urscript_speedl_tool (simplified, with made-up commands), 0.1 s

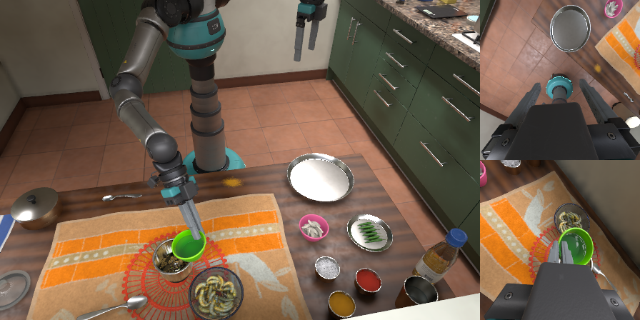R -111 678 451, 33 80 -49, -58 -24 -78, 4. L 186 416 900, 0 100 0, -58 0 -82, 80. Camera 815, -1 69 72, 100 1 0

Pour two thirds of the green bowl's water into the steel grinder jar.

right: speedl(in_tool([0.000, 0.000, 0.000, 0.00, 0.00, 0.00]), a=5)
right: rq_move(240)
left: speedl(in_tool([0.000, 0.000, 0.000, 0.00, 0.00, 0.00]), a=5)
left: rq_move(0)
